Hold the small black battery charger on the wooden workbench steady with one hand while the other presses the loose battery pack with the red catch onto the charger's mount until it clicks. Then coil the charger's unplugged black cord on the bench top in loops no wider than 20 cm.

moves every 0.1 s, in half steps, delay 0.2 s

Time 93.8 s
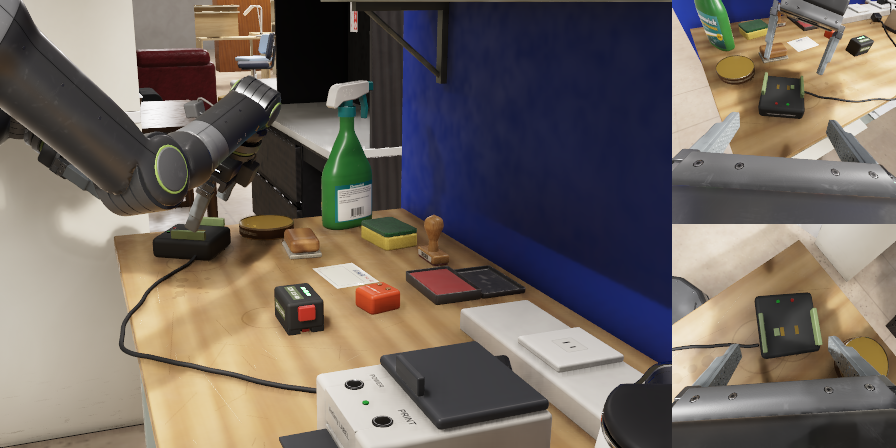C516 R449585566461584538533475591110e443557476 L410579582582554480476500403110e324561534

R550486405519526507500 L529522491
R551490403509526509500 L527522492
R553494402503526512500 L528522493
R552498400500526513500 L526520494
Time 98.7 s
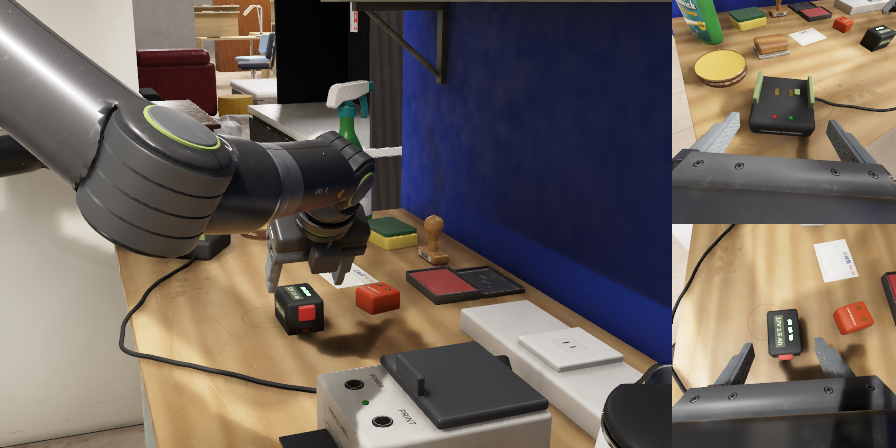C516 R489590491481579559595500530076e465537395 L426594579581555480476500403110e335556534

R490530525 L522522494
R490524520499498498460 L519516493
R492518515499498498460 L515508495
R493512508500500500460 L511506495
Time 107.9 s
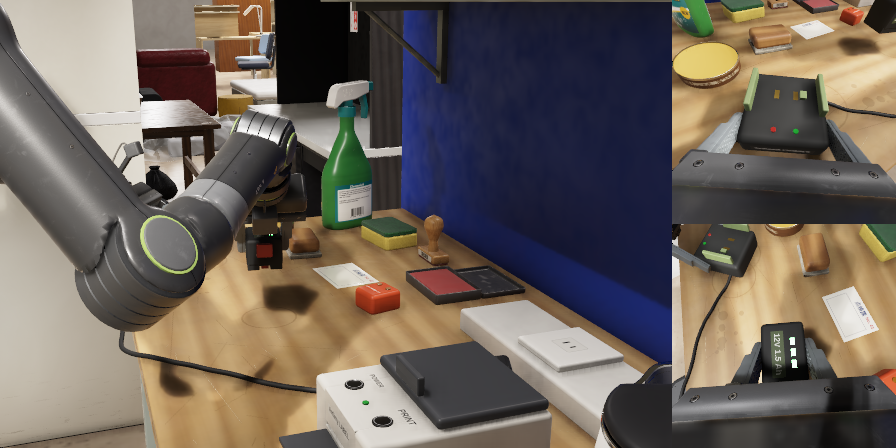C516 R471586527495579562600499508050e449564429 L434601577581555480476500403100e342550536

R447492585500520500500
R447496585500518500500
R448496582502518499500
R448496580502518499500
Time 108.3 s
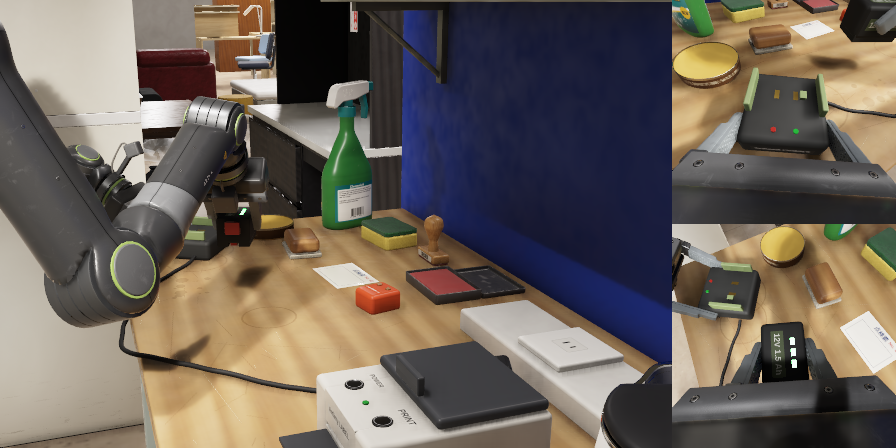C516 R460584547505579561600500492050e432571453 L434601577581555480476500403100e342550536

R451498574500516500500
R455500568500512500500
R463502557502508499500
R470504548502506499500
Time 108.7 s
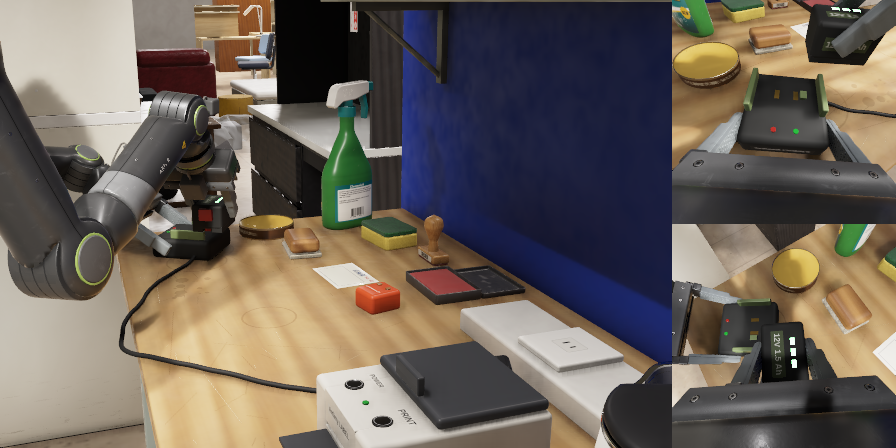C516 R449584565513579560598500479050e417570470 L434601577581555480476500403100e342550536

R475504536
R479502526
R484500518
R490500511
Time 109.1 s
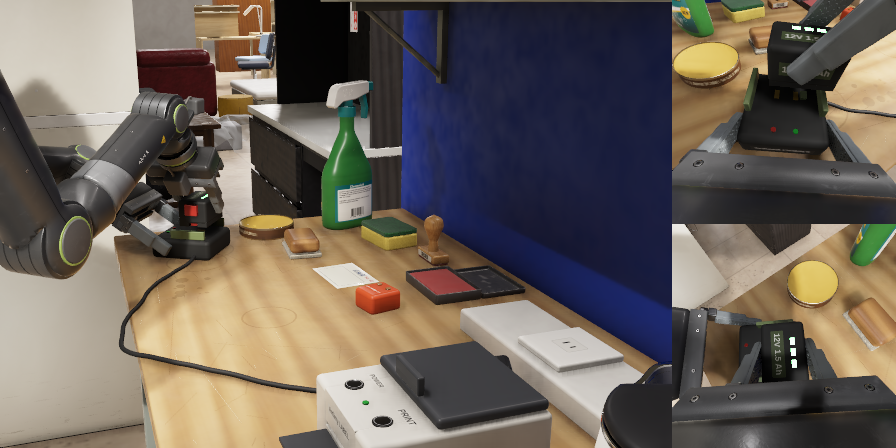C516 R443586575515579560597500475050e411567477 L434601577581555480476500403100e342550536

hold
hold
hold
hold
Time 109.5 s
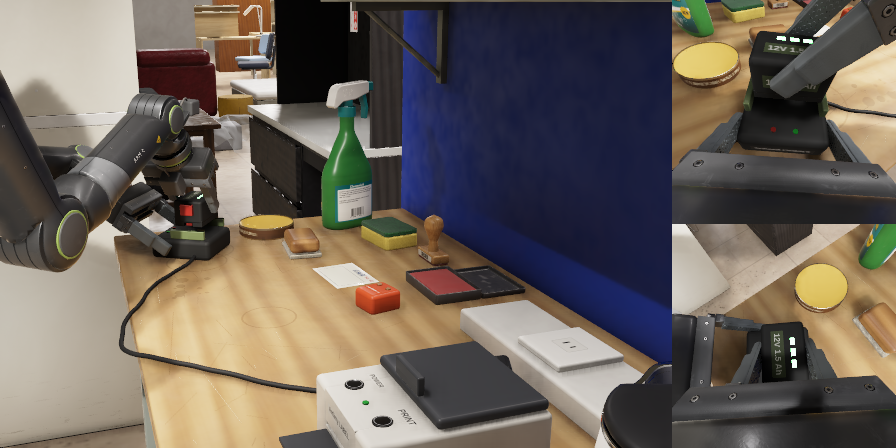C516 R442586578515578560597500475050e410567479 L434601577581555480476500403100e342550536

hold
hold
R499496498
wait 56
R499500498
R499504498
R499508498
R497510499
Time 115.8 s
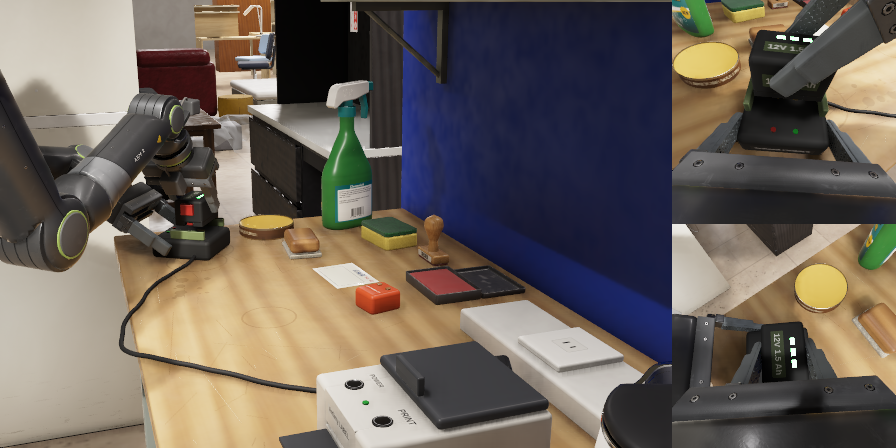C516 R442587578515578560597500475050e411567479 L434601577581555480476500403100e342550536

R497512499
R497514499
R497512499
R499510498
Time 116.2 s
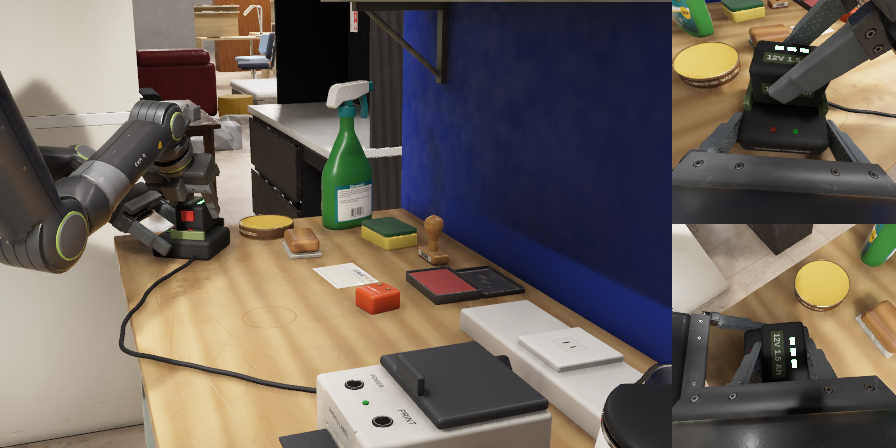C516 R442590578515578560597500475050e410567478 L434601577581555480476500403100e342550536

R498508496
R498510496
R499512498500500500500
R499514498
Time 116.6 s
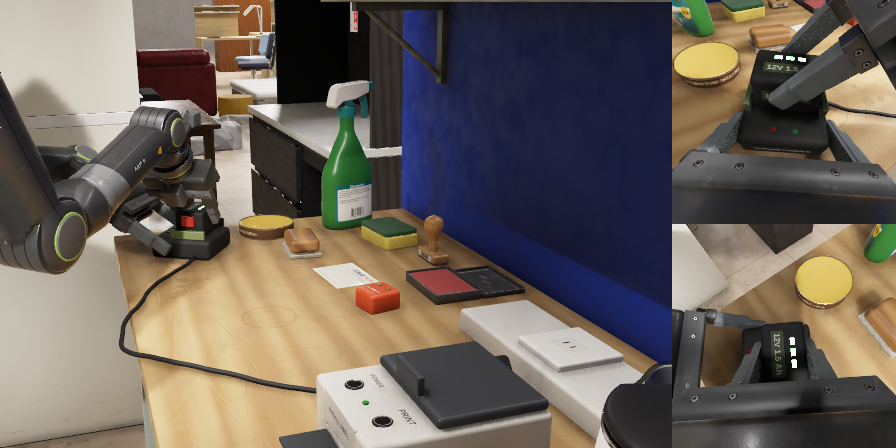C516 R442591578515579560597500476050e410567478 L434601577581555480476500403100e342550536

hold
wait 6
R499508498
R499504498
R499498498
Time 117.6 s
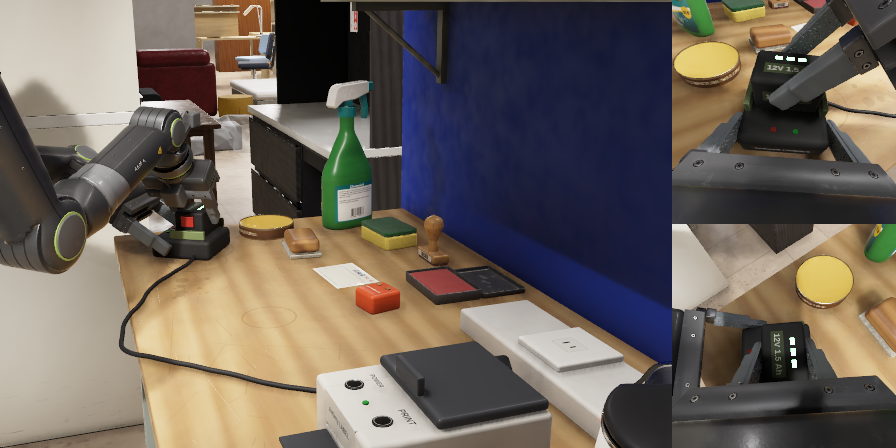C516 R442591578515579560597500476050e411567478 L434601577581555480476500403100e342550536

R499494498
hold
hold
hold
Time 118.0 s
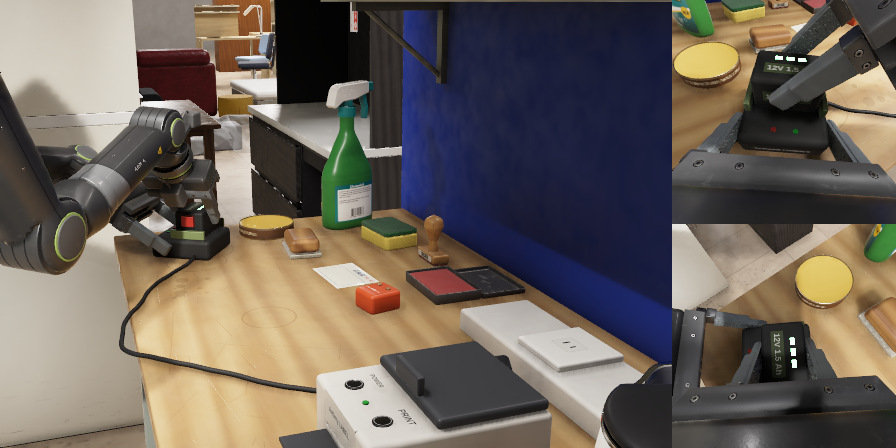C516 R442591578515579560597500476050e410567478 L434601577581555480476500403100e342550536

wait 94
R498496496
hold
hold
hold
hold
hold
hold
hold
R499496498500500500518
R499498498
hold
hold
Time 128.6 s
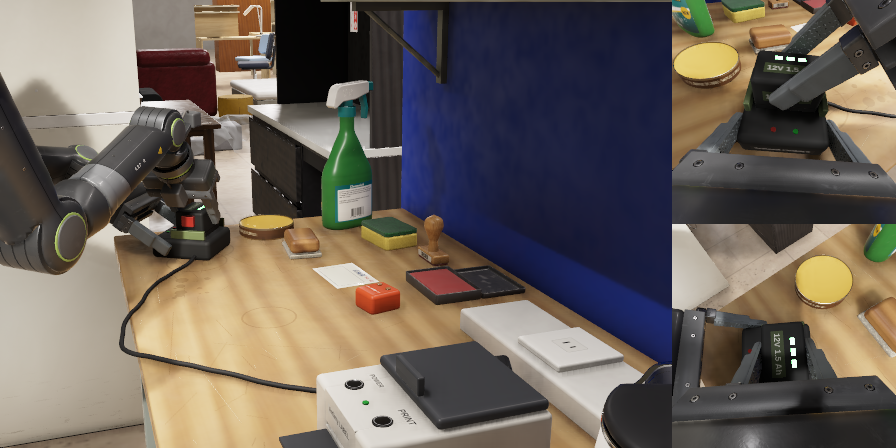C516 R442591578515579560597500476050e410567478 L434601577581555480476500403100e342550536

hold
hold
hold
hold
R496498497
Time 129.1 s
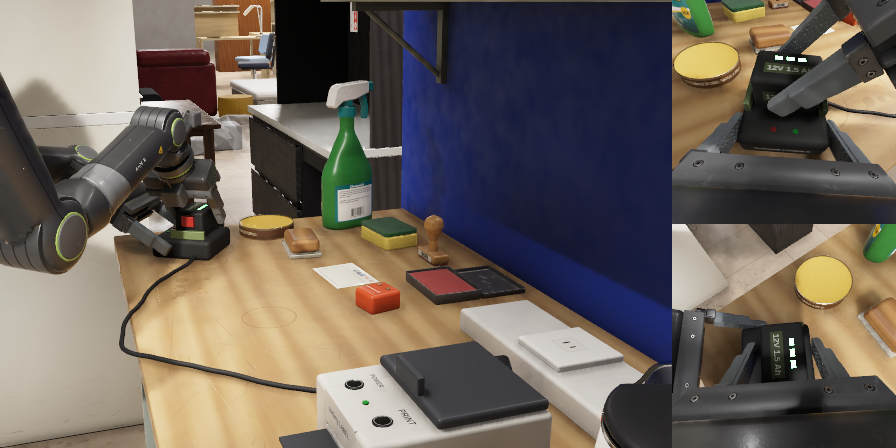C516 R442591578515579560597500476068e411567478 L434601577581555480476500403100e342550536

R496496497
R498494496
R497486493
R496476487
R495462476
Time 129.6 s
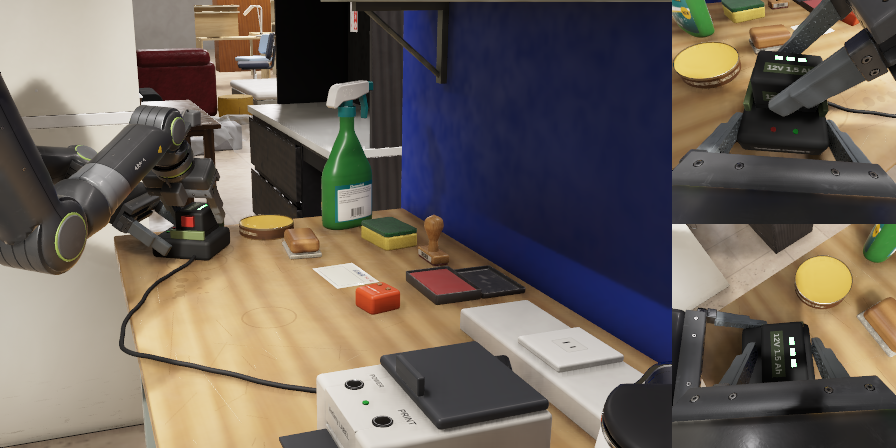C516 R442590577515579560597500476068e410567478 L434601577581555480476500403100e342550536

R495450467501502502500
R503450456503508505500
R518456445505518511500
R536468432510528517500
